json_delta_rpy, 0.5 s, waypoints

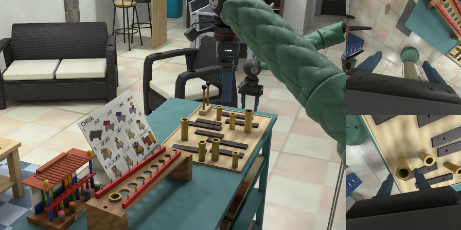R 407 -731 145, 0 0 -100, 89 -45 0, 55. L 590 316 636, 0 0 -100, 0 -100 0, 110. Base. Camera 644 1303 1003, 6 -91 -41, -100 -7 0

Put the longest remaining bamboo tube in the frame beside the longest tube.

{"right": {"position": {"x": 0.6, "y": 0.2, "z": -15.2}}}
